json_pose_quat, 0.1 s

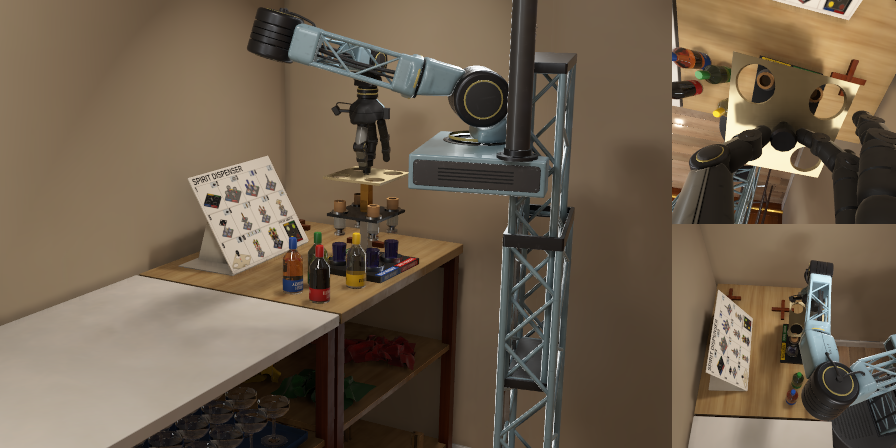R 424 -334 315, 1 0 -100, -5 -100 0, 30, tips 0 -28 175, 30 98 176, 0 25 178, -30 94 176. Base. Camera -310 2367 827, 28 -93 -24, -96 -29 1
{"arm": {"position": [0.424, -0.334, 0.315], "rotation": [0.001, 1.000, -0.026, 0.003], "gripper": 0.030, "thumb": [0.000, -0.028, 0.175], "index": [0.030, 0.098, 0.176], "middle": [0.000, 0.025, 0.178], "ring": [-0.030, 0.094, 0.176]}, "base": [0.000, 0.000, 0.000]}

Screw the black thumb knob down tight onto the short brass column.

{"arm": {"position": [0.424, -0.333, 0.316], "rotation": [0.001, 1.000, -0.017, 0.002], "gripper": 0.015, "thumb": [0.000, -0.024, 0.174], "index": [0.030, 0.098, 0.175], "middle": [0.000, 0.018, 0.176]}}
